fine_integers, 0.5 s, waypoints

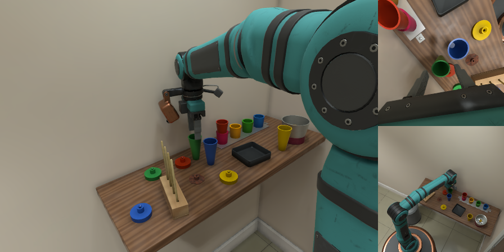R 613 -242 112, 0 0 -100, -90 44 0, 64. Base. Camera 93 217 458, 69 -58 -42, -66 -75 -6
61342,-24170,11155,16606,-26644,20,6350,0,0,0

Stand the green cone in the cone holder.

61362,-24123,8647,16610,-26642,19,6138,17,-10,0
